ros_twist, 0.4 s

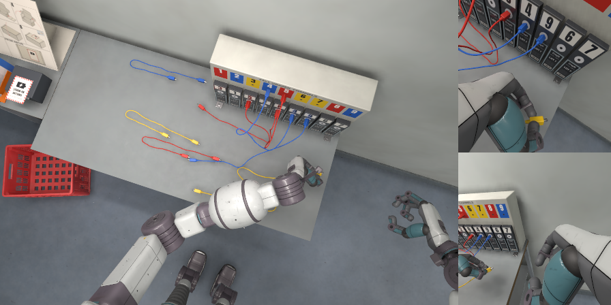R 651 -402 264, -8 59 -81, 100 5 -7, 13, tips 24 35 133, 26 82 135, 9 54 92. L 683 -176 113, 13 -74 -66, -54 -61 57, 1, tips 25 -41 133, 27 -69 136, 9 -56 79. Base. Camera 463 57 1286, 14 7 -99, 43 -90 -1

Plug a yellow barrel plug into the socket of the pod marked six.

right_twist: {linear: {x: 0.000, y: 0.000, z: 0.000}, angular: {x: 0.00, y: 0.00, z: 0.00}}
right_gripper: {position: 0.013}
right_thumb: {thumb_x: 0.000, thumb_y: 0.000, thumb_z: 0.000}
right_index: {index_x: 0.000, index_y: 0.000, index_z: 0.000}
right_middle: {middle_x: 0.000, middle_y: 0.000, middle_z: 0.000}
left_twist: {linear: {x: 0.070, y: 0.014, z: 0.018}, angular: {x: -0.28, y: 0.25, z: 0.63}}
left_gripper: {position: 0.000}
left_thumb: {thumb_x: 0.000, thumb_y: 0.000, thumb_z: 0.000}
left_index: {index_x: 0.000, index_y: 0.000, index_z: 0.000}
left_middle: {middle_x: 0.000, middle_y: 0.000, middle_z: 0.000}
cmd_vel: {linear: {x: 0.000, y: 0.000}, angular: {z: 0.000}}
